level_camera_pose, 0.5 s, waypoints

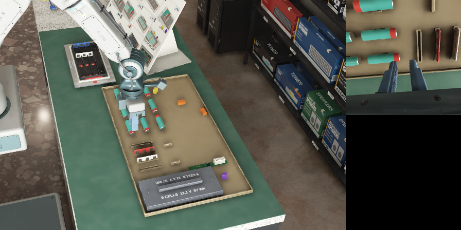R -82 1038 1159, 1 100 0, 30 0 -96, 20. Base. Camera 1105, 2 65 76, 100 -4 0
R479759540501600500530500404020 B500500500

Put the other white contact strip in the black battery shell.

R490762517501600500529500404020
